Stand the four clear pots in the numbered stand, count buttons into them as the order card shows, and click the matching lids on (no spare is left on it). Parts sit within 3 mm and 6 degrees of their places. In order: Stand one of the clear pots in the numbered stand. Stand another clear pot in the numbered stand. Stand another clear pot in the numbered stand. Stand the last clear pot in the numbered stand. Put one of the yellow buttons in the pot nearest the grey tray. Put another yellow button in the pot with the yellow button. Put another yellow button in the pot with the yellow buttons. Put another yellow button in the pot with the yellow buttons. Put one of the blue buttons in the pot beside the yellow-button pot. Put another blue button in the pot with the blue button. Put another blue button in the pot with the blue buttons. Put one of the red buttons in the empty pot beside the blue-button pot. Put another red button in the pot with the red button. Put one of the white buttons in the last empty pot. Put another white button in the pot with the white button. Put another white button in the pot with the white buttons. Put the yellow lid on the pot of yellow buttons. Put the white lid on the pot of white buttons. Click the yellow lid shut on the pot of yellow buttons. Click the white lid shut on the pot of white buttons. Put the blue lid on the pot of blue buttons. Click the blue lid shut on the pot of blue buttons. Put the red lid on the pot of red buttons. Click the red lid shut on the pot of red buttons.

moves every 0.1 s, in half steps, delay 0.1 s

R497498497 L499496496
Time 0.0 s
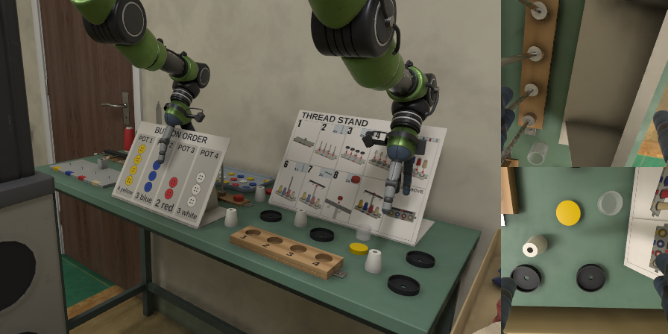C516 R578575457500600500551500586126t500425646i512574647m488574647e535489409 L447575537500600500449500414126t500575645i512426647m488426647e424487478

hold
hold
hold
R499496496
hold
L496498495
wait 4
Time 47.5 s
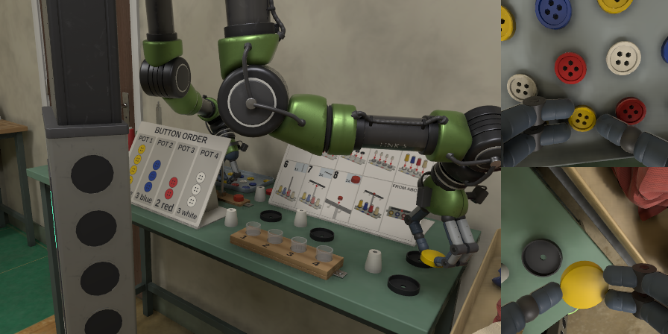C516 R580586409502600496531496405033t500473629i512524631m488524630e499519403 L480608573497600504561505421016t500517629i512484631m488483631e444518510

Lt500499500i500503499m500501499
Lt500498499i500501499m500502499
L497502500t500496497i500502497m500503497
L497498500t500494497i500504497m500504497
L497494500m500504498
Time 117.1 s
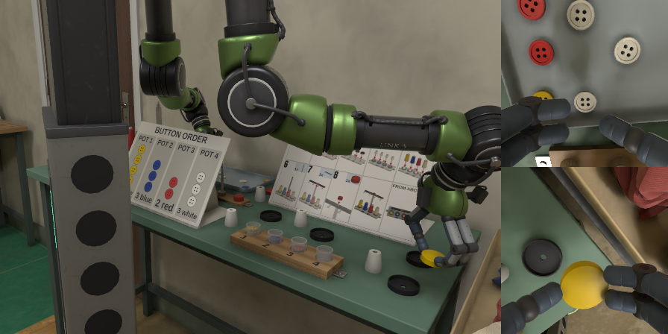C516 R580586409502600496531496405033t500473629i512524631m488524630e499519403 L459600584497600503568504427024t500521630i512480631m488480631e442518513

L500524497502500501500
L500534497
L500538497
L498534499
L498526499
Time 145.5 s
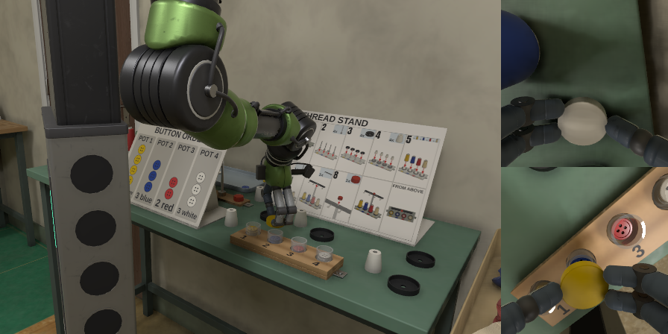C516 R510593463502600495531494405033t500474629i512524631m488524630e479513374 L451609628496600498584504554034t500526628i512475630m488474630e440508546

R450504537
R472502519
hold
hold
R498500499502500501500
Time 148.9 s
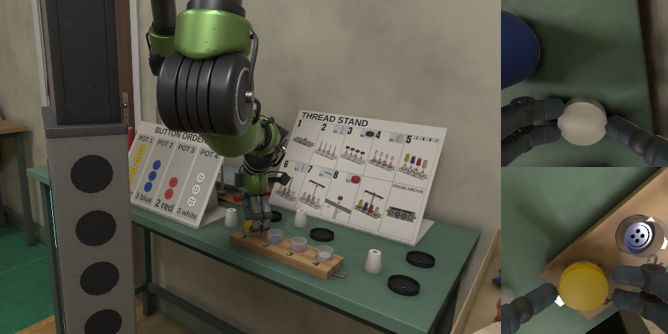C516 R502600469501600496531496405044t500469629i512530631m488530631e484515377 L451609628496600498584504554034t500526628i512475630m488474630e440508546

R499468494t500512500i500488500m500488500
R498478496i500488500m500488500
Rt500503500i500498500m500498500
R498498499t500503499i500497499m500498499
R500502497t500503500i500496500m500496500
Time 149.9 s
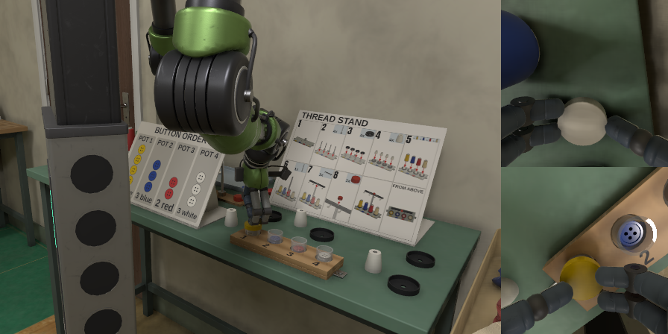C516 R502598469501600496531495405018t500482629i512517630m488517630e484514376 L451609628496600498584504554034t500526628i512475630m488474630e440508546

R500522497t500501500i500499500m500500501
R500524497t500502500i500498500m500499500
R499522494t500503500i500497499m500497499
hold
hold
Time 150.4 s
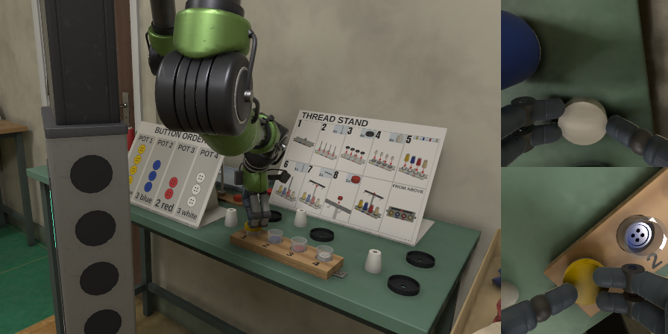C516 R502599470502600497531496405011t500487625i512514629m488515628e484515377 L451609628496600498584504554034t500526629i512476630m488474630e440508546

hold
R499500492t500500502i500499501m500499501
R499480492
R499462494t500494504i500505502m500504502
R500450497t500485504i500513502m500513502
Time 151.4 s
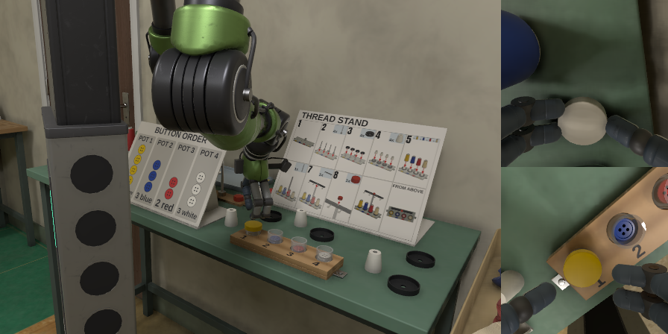C516 R502592469501600496531495405049t500466630i512532632m488532632e484514374 L451609628496600498584504554034t500526629i512476630m488474630e440508546

hold
R513498487 L499502494
R532496466 L499498494
R558494439 L499492494
R582492412 L499484494
R598490394 L496472492
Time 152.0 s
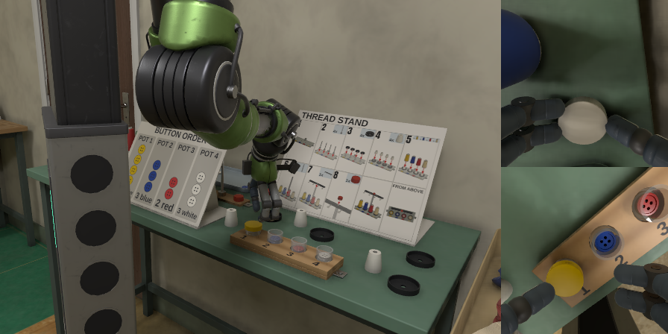C516 R510591461501600496531496405049t500466630i512533632m488533632e476512373 L451608628496600498584505554034t500526629i512476630m488475630e440508544

R604488383 L491456485
R608488381 L497448472500502500500
R609488380498500499500 L510446455500508500500
R612488380 L536452432498514499500
R613488378 L564458405499522502500
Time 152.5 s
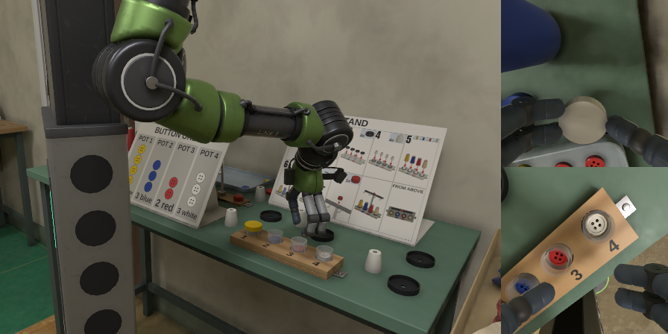C516 R532589438501600497530496405049t500466630i512533632m488533632e460512389 L452599622496600498586504551034t500526630i512476630m488475630e441514532

R615488376 L587464383499528502500
R614488374 L598468368499532502500
R612488377 L599470361499536502500
R608488381 L597470357497536500500
R597490393 L595468356497536500500
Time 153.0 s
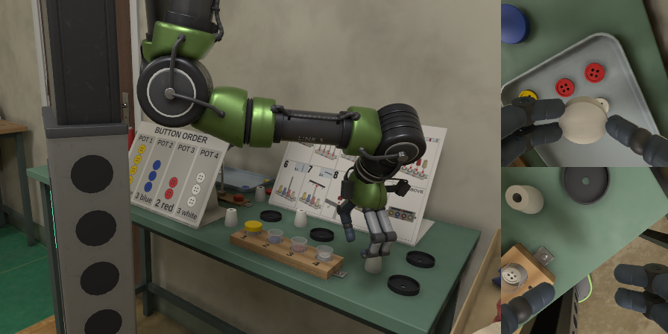C516 R555587414501600497531496405049t500466630i512533632m488533632e474517405 L471592597494600499595506531034t500526630i512476630m488475630e442519509

R582490409 L592466353498536499500
R557492433 L589464354498536499500
R532494462 L587464353498536499500
L586464351498536499500
L584468350498536499500t500494498i500503499
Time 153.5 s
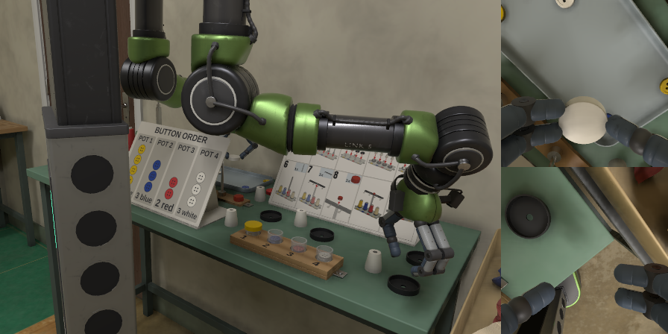C516 R567586401501600496531496405049t500466630i512533632m488533632e487519404 L490585567493600500600507507034t500526630i512476630m488475630e435518491

L583474349497536498500
L580482346497536498500
L576492344497534498500
L571502342497534498500
L565512340497532498500
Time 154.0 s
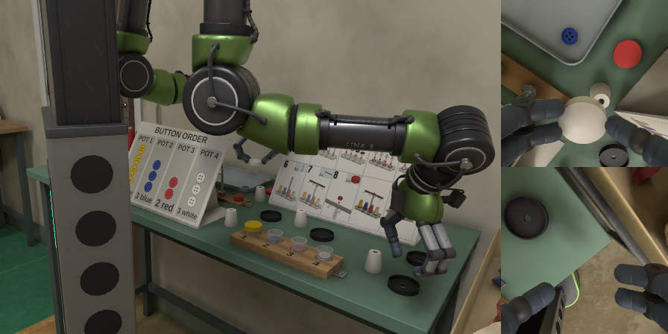C516 R567585401501600495531495405049t500466630i512533632m488533632e487519404 L506582537493600502598507482033t500526629i512476630m488474631e423516488

L560520336497532498500
L557526336497530498500
L555528335497530498500
L555528335497530498500
L558526335497530498500
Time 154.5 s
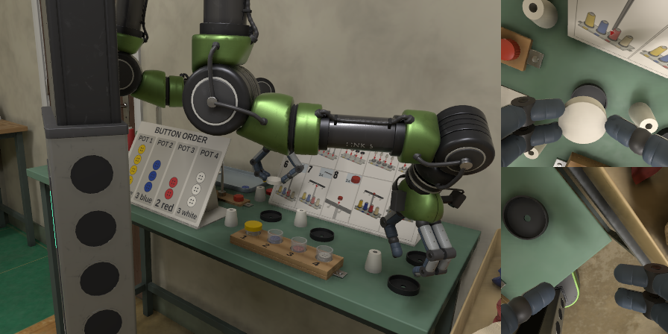C516 R566585401501600495531495405049t500466630i512533632m488533632e487519404 L518586504494600503592507462033t500526629i512476630m488474631e421517499

L559522333497530498500
L559520333497528498500
L555520332497528498500
L554520331497526498500
L551520334498526499500
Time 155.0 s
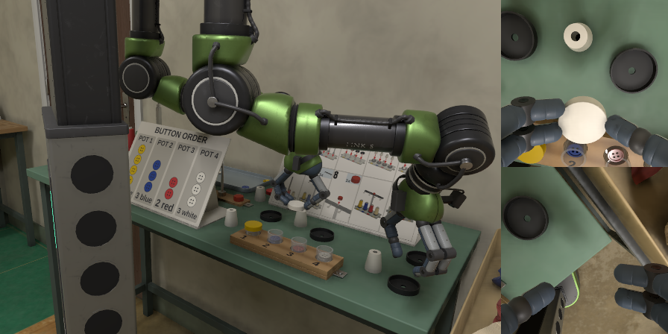C516 R567586401501600495531495405049t500466630i512533632m488533632e487519404 L530591471495600504583506444033t500526629i512476630m488474631e437519503

L548518342498524499500
L541516360498520499500
L534512382497514498500
L524508414497510498500
R497498500 L514504450
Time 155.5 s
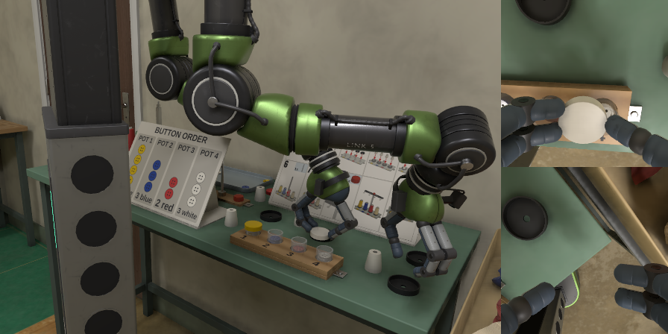C516 R567586401501600495531495405049t500466630i512533632m488533632e487519404 L539594444496600504575505434033t500526629i512476630m488474631e454518494

R497498500
hold
hold
hold
hold
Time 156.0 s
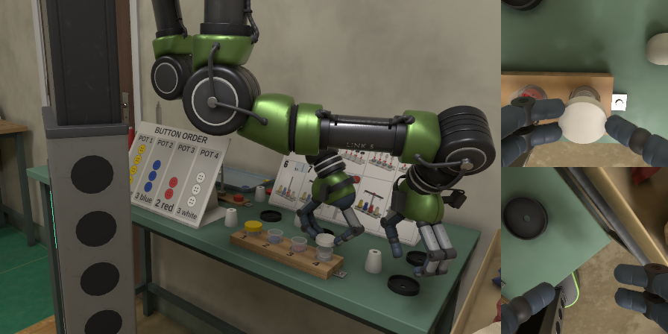C516 R567586401501600495531495405049t500466630i512533632m488533632e487519404 L540595441497600503574504433033t500526629i512476630m488474631e456517493

hold
R496498502
R495498503 L497498500
hold
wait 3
L497508500
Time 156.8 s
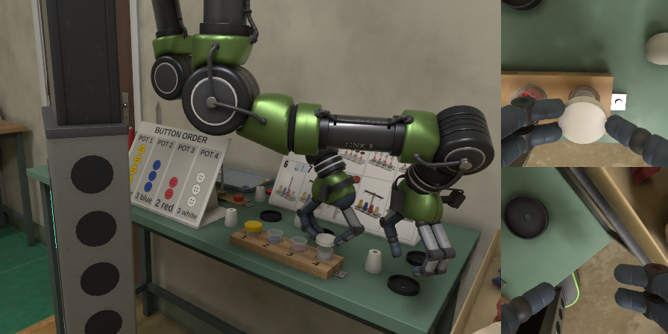C516 R566585402501600495531495405049t500466630i512533632m488533632e487519404 L540594441497600503574504433033t500526629i512476630m488474631e456517493

L496516502
L496522502
L499520502500500500500
L499518502
L499514502
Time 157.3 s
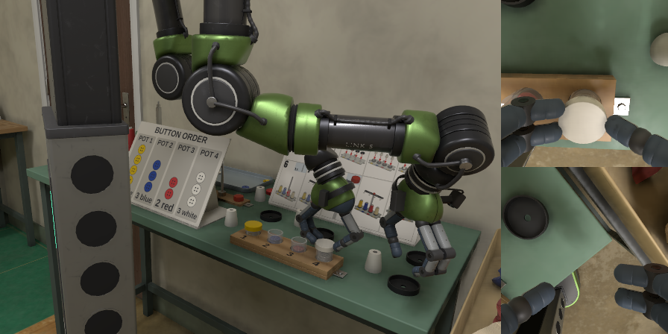C516 R566586401501600495531495405049t500466630i512533632m488533632e487519404 L540598441497600503574505433033t500526629i512476630m488474631e457517492

L497512500
L497508500t500496498i500502499m500503499
L497506500t500499500i500501500m500501500
Lt500501500i500499500m500499500
L497502500t500502500i500498500m500498500
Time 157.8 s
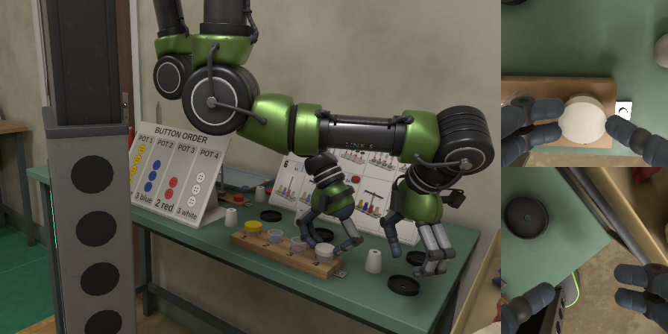C516 R566586401501600495531495405049t500466630i512533632m488533632e487519404 L540600441497600503574505433035t500527630i512475630m488474631e457517492

Lt500503500i500496500m500497500
Lt500504500i500496500m500496500
Lm500497500
Lm500499500
hold
hold
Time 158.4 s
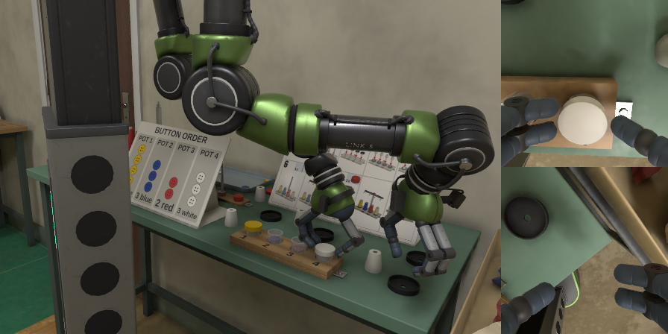C516 R566586401501600495531495405049t500466630i512533632m488533632e487519404 L540600441497600503574505433044t500531630i512470630m488470631e457517492

hold
hold
L496498502
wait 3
L496484502
L493472502t500496500i500504500m500505500
L493470502t500488500i500512500m500512500
L494478501t500488500i500512500m500512500
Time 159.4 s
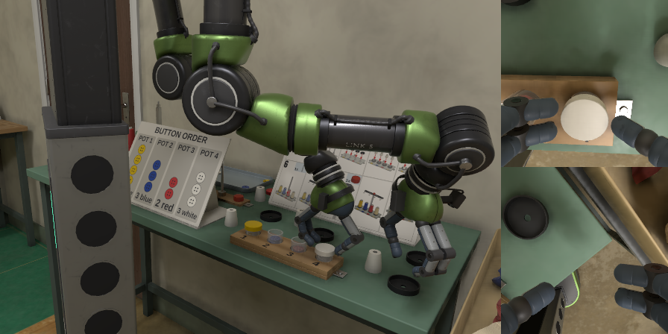C516 R566586401501600496531495405049t500466630i512533632m488533632e487519404 L539598441497600503574505433040t500529630i512472630m488472631e456517493

Lt500499499i500501500m500501499
L497498500t500497498i500502499m500503498
L500502500t500499500i500501500m500501500
L500504500t500495499i500504499m500504499
L499506502t500495499i500504499m500504499
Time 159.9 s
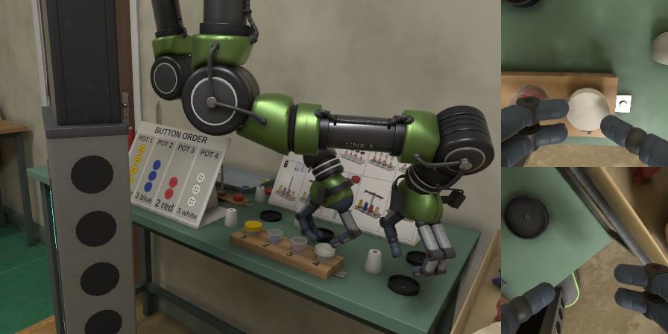C516 R566586402501600495531495405049t500466630i512533632m488533632e487519404 L539596441497600503574505433023t500520629i512480630m488480630e455517493

L497508500t500495498i500504499m500504499
L497512500t500501501i500500501m500499501
L497516500t500499500i500501500m500501500
L497520500t500501502i500501501m500501501
L496522502t500500501i500501500m500501500
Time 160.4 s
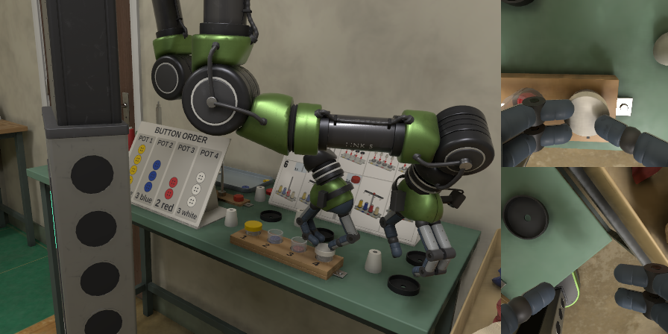C516 R566585401501600495531495405049t500466630i512533632m488533632e487519404 L539598441497600503574504433016t500516628i512483630m488483630e456517493

L495522503t500498500i500502499m500502499
L493522505t500497500i500504499m500503499
Lt500498500
L491516505
L489500507m500502500
